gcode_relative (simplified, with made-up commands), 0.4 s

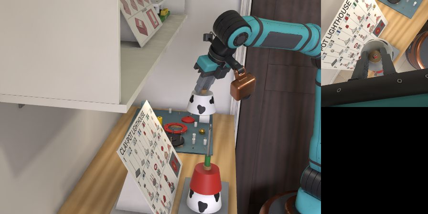R 380 576 1160, 43 -16 -89, -34 -94 0, 25. Camera -151 1630 1557, 51 -78 -37, -83 -56 3

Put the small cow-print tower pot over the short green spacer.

G91 G1 X-39.1 Y29.2 Z-19.6 A0.0 B0.0 C0.0 S0.3
